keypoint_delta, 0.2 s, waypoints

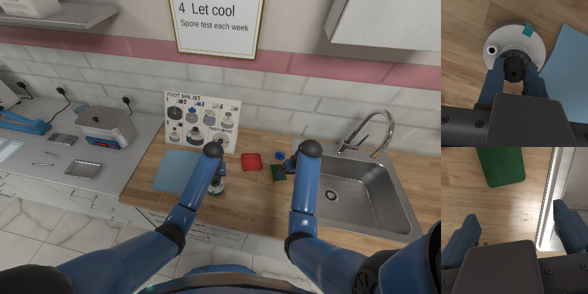R 313 726 405, -1 100 8, 100 1 4, 94. L -26 754 402, 0 100 0, -100 0 -3, 27. Base. Camera 840, 0 78 62, 100 0 0

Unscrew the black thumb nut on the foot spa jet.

L500501500527500498473500500 B500500500
